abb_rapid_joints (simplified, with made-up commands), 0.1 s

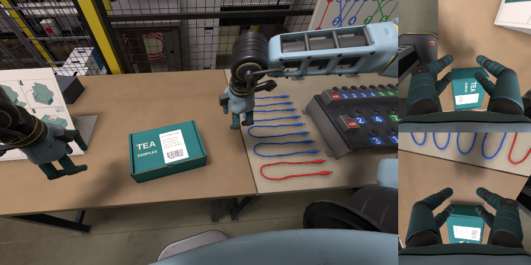R joints 120 57 -118 125 -90 81 66, 424 -221 170, 17 -12 -98, -98 0 -17, 40, tips 19 -28 131, 19 28 131, -19 28 131, -19 -27 131. L joints 126 65 -123 129 -86 76 60, 404 229 170, 14 -1 -99, 99 0 14, 40, tips 18 28 131, 19 -28 131, -19 -28 131, -19 28 131. Torso joints 675. Base. Camera 123 -20 565, 56 -16 -81, -28 -96 0
T_ROB_R: MoveAbsJ [119.8,56.5,-117.7,125.4,-90.5,81.3,66.5], v10, fine, tool0;
T_ROB_R: g_MoveTo 39.8;
T_ROB_R: Set_thumb [18.6,-27.9,130.8];
T_ROB_R: Set_index [18.6,28.1,130.9];
T_ROB_R: Set_middle [-18.6,28.0,130.7];
T_ROB_R: Set_ring [-18.6,-27.5,131.2];
T_ROB_L: MoveAbsJ [125.7,64.9,-123.0,128.9,-85.8,76.5,60.4], v10, fine, tool0;
T_ROB_L: g_MoveTo 39.7;
T_ROB_L: Set_thumb [18.5,28.1,130.9];
T_ROB_L: Set_index [18.6,-27.8,130.9];
T_ROB_L: Set_middle [-18.6,-28.0,131.0];
T_ROB_L: Set_ring [-18.6,27.8,131.0];
Set_torso [675.2];
Set_base [0.0,0.0,0.0];

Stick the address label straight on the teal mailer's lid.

Stop;
